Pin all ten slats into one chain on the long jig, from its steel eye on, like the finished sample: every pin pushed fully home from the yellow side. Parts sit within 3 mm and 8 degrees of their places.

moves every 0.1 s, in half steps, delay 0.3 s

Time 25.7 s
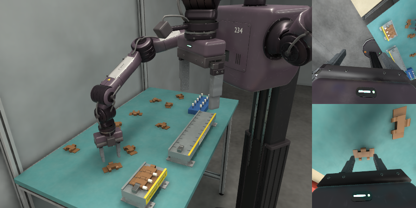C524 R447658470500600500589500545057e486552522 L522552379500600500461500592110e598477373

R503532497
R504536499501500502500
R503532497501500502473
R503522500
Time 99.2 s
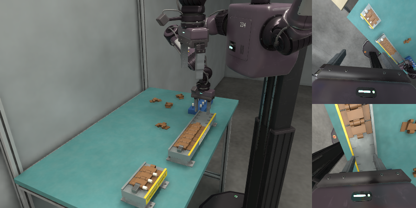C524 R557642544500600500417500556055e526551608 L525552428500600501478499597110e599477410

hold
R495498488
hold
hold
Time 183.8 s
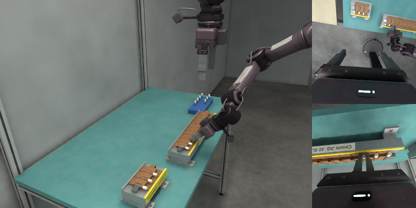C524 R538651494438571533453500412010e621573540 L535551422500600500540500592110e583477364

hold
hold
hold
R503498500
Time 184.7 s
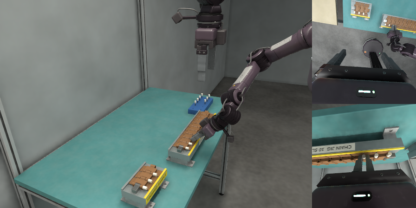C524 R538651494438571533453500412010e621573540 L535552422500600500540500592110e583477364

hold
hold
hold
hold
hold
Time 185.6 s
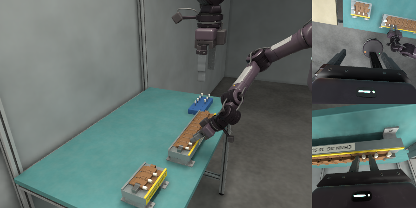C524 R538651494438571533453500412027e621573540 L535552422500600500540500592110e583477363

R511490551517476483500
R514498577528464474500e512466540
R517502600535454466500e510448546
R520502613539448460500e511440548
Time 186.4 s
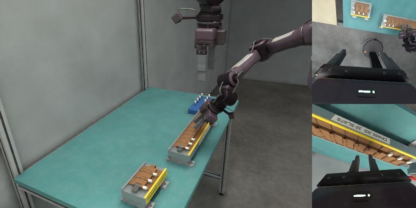C524 R543643516446578532495535406027e628563554 L535552423500600500540500592110e583477363

R522500622543444457500e507452518
R521498620543444457500e502456512
R520496621542444460500e502460509
R520496621542444460500e501464507
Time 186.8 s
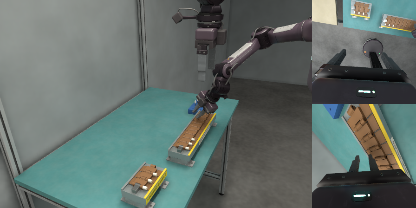C524 R548644544457582537547556432027e631549561 L535552423500600500540500592110e583477363

R521496623544442459500e504478505
R520496621544442459500e512492508
R519500617544444462500e516508507
R519510614542446463500e522526508
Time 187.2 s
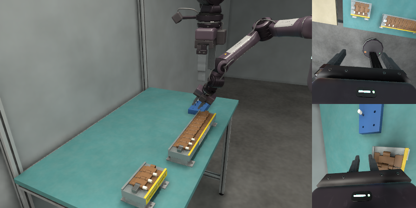C524 R553643571465581547585548479027e633540564 L535552423500600500540500592110e583477363

R516520595536454468500e511532501
R513526572527466476500e502530496
R506520542516478484500e498526494
R503508516509488492500
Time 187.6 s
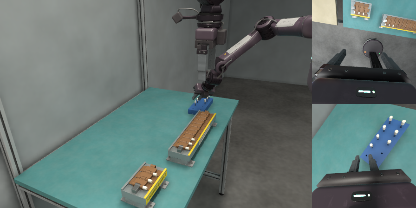C524 R556644598467575558594518530027e637541566 L535552423500600500540500592110e583477363

R501500502
R503498497
R503498497
hold
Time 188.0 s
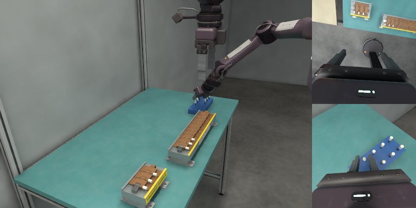C524 R558649609466571562588500548027e638545566 L535551423500600500540500592110e583477363

hold
hold
hold
R501498494
hold
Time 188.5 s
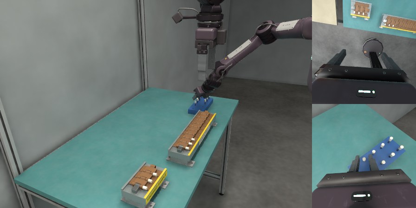C524 R558649609466571562588500548027e638545566 L535552423500600500540500592110e583477363

hold
hold
R502500499
R502506499
R503516497
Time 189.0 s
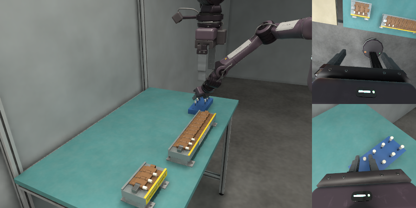C524 R558649609466571562588500548027e638545566 L535552423500600500540500592110e583477363

R503524497
R502524499
R502520499500498500473
R502512499
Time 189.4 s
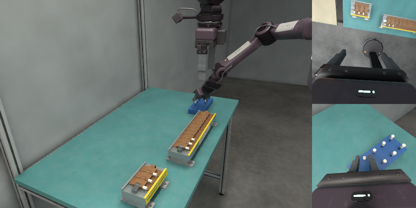C524 R558652609466571562588500548027e637546565 L535552423500600500540500592110e583477363

hold
hold
hold
hold
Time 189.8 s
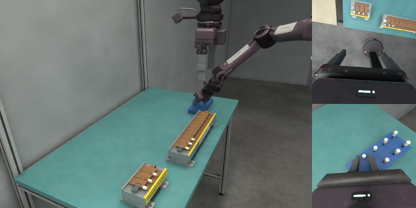C524 R558656609466571561587500549027e636550564 L535552423500600500540500592110e583477363

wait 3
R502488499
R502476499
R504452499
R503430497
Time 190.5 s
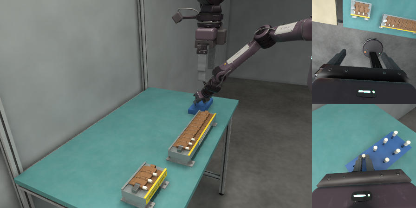C524 R558656609465571562587500549010e636550564 L535552423500600500540500592110e583477363

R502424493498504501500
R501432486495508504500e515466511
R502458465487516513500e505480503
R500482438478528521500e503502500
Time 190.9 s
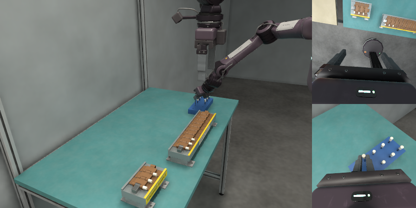C524 R558646609465571562587500549011e640544567 L535552423500600500540500592110e583477363

R502496411469542528500
R501500388460552536500
R499500379456558541500
R501502375455560542500
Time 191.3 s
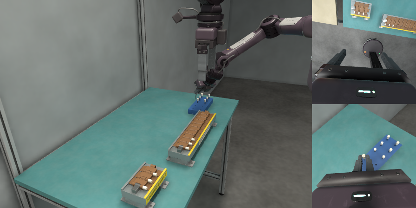C524 R558637603466573560591510540010e644539569 L535551423500600500540500592110e583477363

R499502373455560542500e491528492
R498500375455560542500
R496500376453558541500
R496500376453558541500
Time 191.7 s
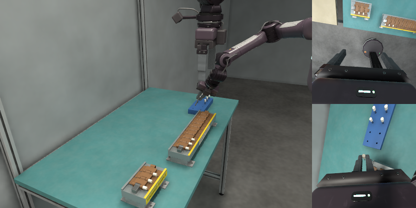C524 R557637579466580550590543494010e645546569 L535552423500600500540500592110e583477363

R496498376455560542500
R498498375455560542500e485550476
R496498376455560542500e484552471
R496496379455560542500e486558465
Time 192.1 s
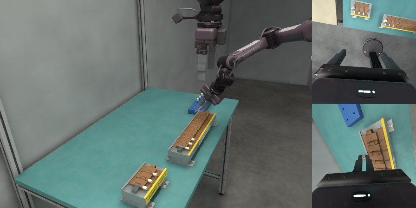C524 R556637547458583537552555435010e644554566 L535552423500600500540500592110e583477363

R497496380455558542500
R497496386458554540500
R499502408465546534500
R500512430473534527500
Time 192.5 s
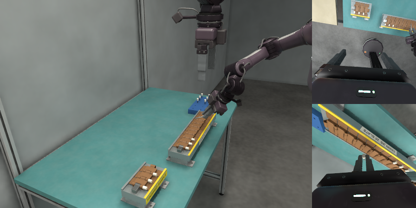C524 R555637520447579531498536407010e641566559 L535551423500600500540500592110e583477363

R501538457483520517500
R500558482494508508500
R502556496497502503500
R501542502e475492489
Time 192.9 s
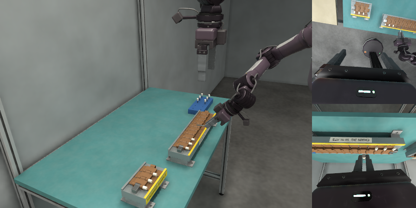C524 R554638499438572532459505409010e636574552 L535552422500600500540500592110e583477363

R503522500e484496493
Re496502495
R504500499
hold
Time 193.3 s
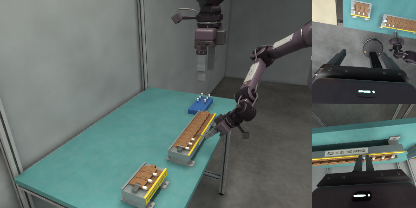C524 R553650496437571532455500411010e628571549 L535552423500600500540500592110e583477364

hold
hold
hold
hold
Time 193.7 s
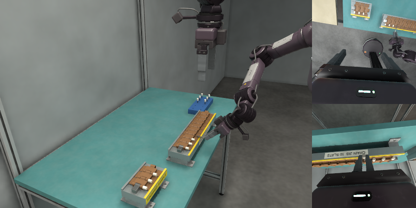C524 R554651496437571532455500411010e628571548 L535552422500600500540500592110e583477364

R503498503
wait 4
R503500500
hold
hold
hold
R498498504501500502500
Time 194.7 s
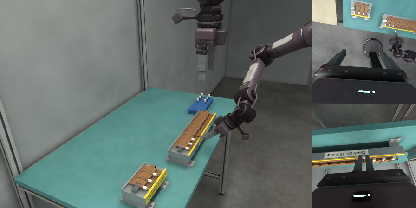C524 R554651496437571532455500411010e628571549 L535552422500600500540500592110e583477364

R495498507503502503500
R491500508
R486500509
R482498510
R483498511
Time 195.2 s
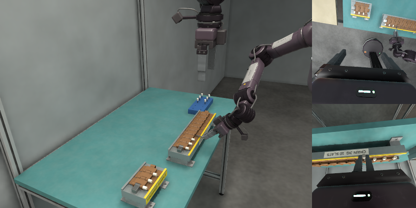C524 R553651497437570533454500411010e627570548 L535552422500600500540500592110e583477364

R483498511
R483500511
R483500511
R483498511
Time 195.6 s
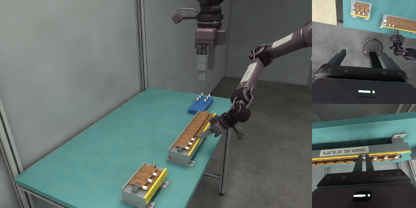C524 R549651499437570533454500411010e627570548 L535552422500600500540500592110e583477364

R482498510
R485498510
R491498508
R495498504
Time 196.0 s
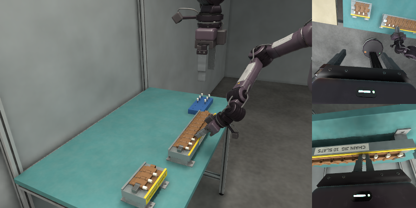C524 R544651502437570533454500411010e626570548 L535552422500600500540500592110e583477364

hold
hold
hold
R501500502500500500500
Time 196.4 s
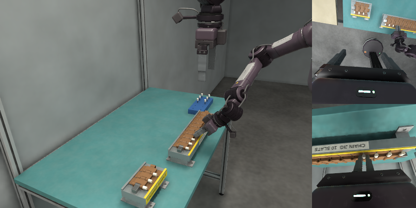C524 R542651502437570533454500411010e626570547 L535552422500600500540500592110e583477364

hold
hold
hold
R501500502500500500517
hold
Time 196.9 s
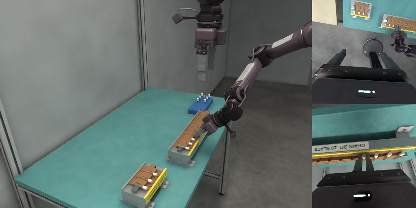C524 R542651502437570533454500411010e626571547 L535552422500600500540500592110e583477364

hold
hold
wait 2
R504486499
R512458495500500503500
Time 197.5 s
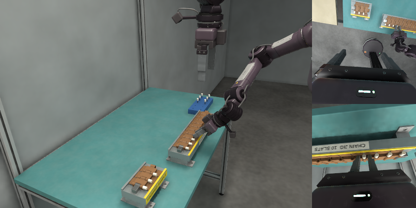C524 R542651503437570533454501411027e626571547 L535552422500600500540500592110e583477364

R517448502503496500500
R515466519508490494500
R517488540514482486500
R520498569525468477500e518466534
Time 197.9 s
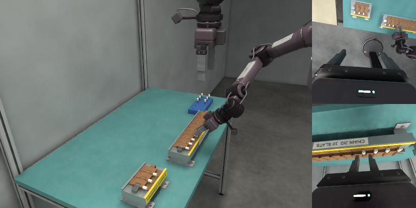C524 R543645502436570533455500411027e627570549 L535552422500600500540500592110e583477364

R525500591534456469500e517446543
R531502607541448461500e520440543
R536502616544444459500e522436539
R535500619544444459500
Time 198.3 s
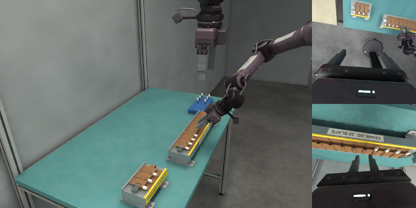C524 R547643513440574531475520405027e632566555 L535552422500600500540500592110e583477363

R535500619544444459500
R535500619545444458500
R534498620545442458500e514456514
R534498620545442458500e510454512
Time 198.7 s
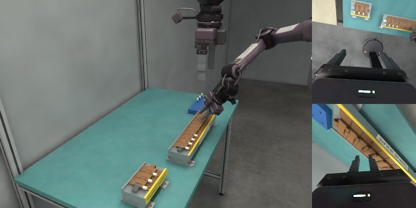C524 R554643536450580533519547414027e638552564 L535552423500600500540500592110e583477363

R533498618544444459500e508464506
R533498618544444459500
R533496618544442459500e522488508
R531494620544442459500e530502509
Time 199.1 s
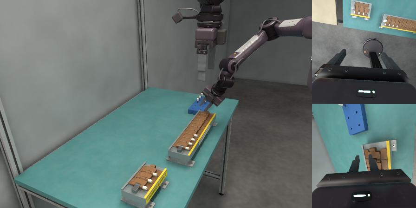C524 R562643566462582542573555459027e643541569 L535551423500600500540500592110e583477363

R533502618545444460500e532514507
R531514610544446462500e524522504
R524520595537452467500e514520501
R518522568527464476500e500522497
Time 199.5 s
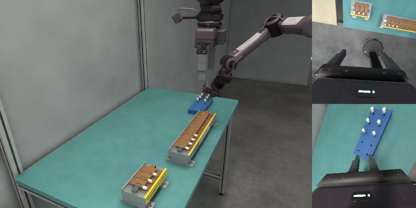C524 R569643593467578553594532512027e649538571 L535552423500600500540500592110e583477363

R512518542519478485500e500520497
R506508516509488492500e500518497
R503500503
hold
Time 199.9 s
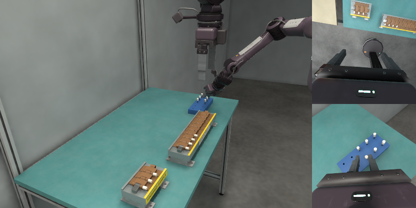C524 R574648612466572560589503546027e653542571 L535552423500600500540500592110e583477363

R502498496501500502500
hold
R502498499
hold
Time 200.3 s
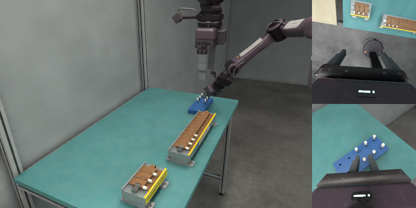C524 R574649614466571561587500549027e654544571 L535551423500600500540500592110e583477363

hold
R502496496
R501496494
hold
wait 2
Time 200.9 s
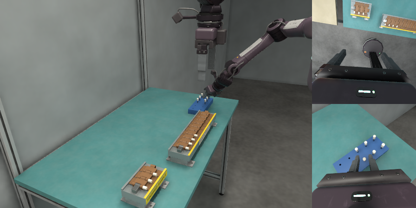C524 R574649614465571561587500549027e654544571 L535552423500600500540500592110e583477363

R502502499
R502508499
R502516499
R502522499502500499500
R502524499
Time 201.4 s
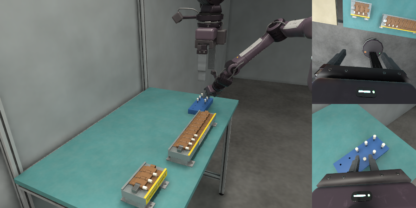C524 R574649613465571561587500549027e654544571 L535551423500600500540500592110e583477363

R502522496500500500473
R503512497
R502504499
hold
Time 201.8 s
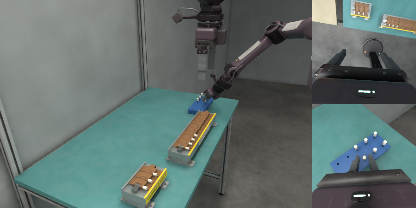C524 R574653613466571562587500549027e651547570 L535551423500600500540500592110e583477363

hold
hold
hold
hold
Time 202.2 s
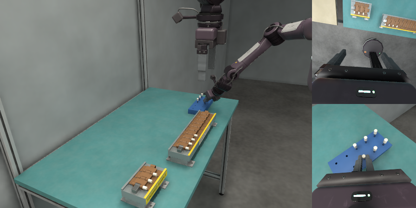C524 R574656613466571562587500549010e650548570 L535551423500600500540500592110e583477363

R503490497
R503476497
R502450499
R500428497
R501422494498502501500
R501432486495508504500
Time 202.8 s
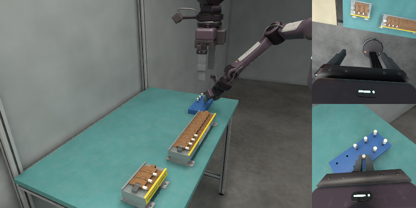C524 R574654613466571562587500549010e652547570 L535552423500600500540500592110e583477363

R499458464487518513500
R494482440478530521500
R489496411467544530500e485510497
R487500389459554539500e481514495
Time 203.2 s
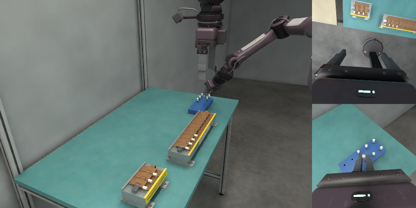C524 R574639612466572561589502546010e659540573 L536551423500600500540500592110e583477363

R488502378456558541500e483520496
R487502374455560542500e482526494
R485500375453562544500e481528492
R485500375453562544500e478526492
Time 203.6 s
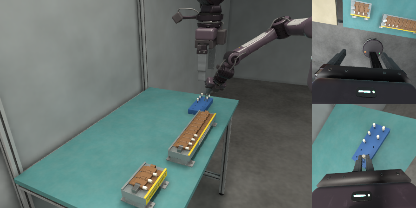C524 R572637597467577555594526520010e659541572 L535552423500600500540500592110e583477364

R484500376453560544500e481532490
R482500377453560544500e481538487
R484498376450562543500e479540484
R484496376452562545500
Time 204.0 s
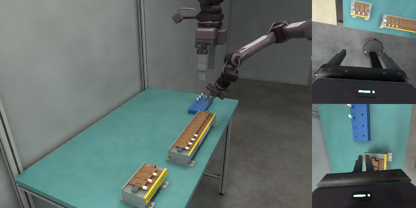C524 R568637566462582542572555457010e656547571 L535551423500600500540500592110e583477363

R482498377453560544500
R483498379453560544500
R484496386456558541500
R486496395459554539500e464542465
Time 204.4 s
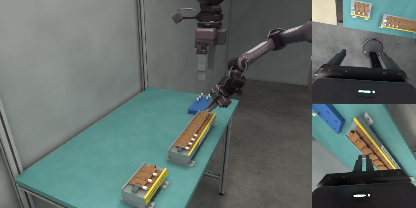C524 R563637538451581533521547415010e652556568 L535552423500600500540500592110e583477364

R489506418467542532500e454516473
R493522444478528523500
R497548468487514513500
R500564487495506504500
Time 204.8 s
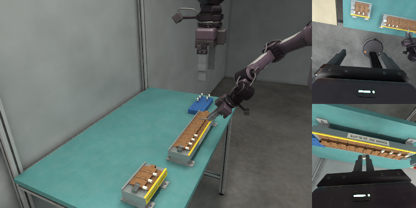C524 R560637516442575531474519405010e646569560 L535552423500600500540500592110e583477364

R502554499498502501500
R503532500
hold
R504502499500498500500
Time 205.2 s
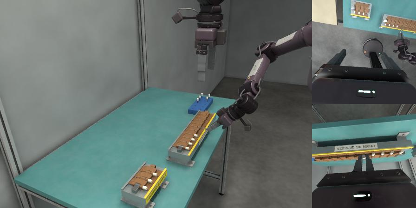C524 R558647505437571532455500411010e636569556 L535552422500600500540500592110e583477364

hold
hold
hold
hold
